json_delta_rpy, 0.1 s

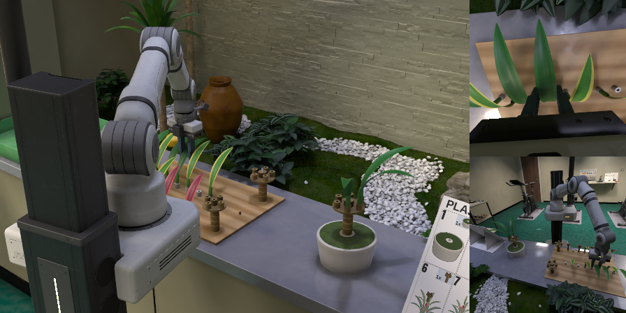R 690 264 113, 0 0 -100, -19 -98 0, 28. Base. Camera -988 -831 999, 80 44 -41, 47 -88 -2

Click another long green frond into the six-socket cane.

{"arm": {"position": {"x": 0.2, "y": 0.0, "z": 8.8}, "grip": 0.00}}
